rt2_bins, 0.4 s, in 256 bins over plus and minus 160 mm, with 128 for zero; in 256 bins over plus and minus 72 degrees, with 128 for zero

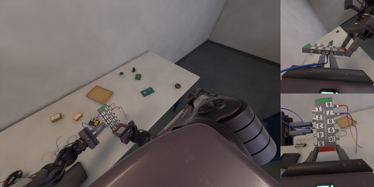R 400 -83 175, 82 36 -44, 30 -93 -21, 60. L 446 -18 234, 30 -93 -20, -76 -11 -64, 14. Camera 116 -46 846, 50 -38 -78, -60 -80 0

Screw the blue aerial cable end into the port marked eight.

0 128 128 128 128 128 128 140 128 128 128 128 128 128 255
